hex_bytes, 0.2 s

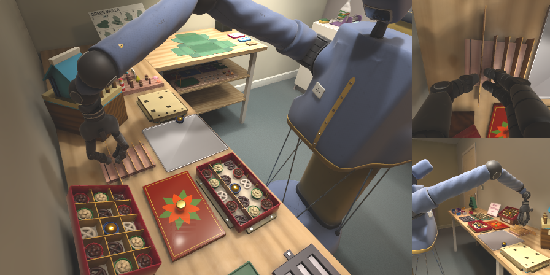R -297 605 582, 6 100 3, 85 -7 52, 7, tips 0 -15 176, 15 14 178, -15 14 178. Base. Camera 674, 3 65 76, 100 -5 0

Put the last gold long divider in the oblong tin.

8027F7858800800800F45800800800800800800800800800800800800
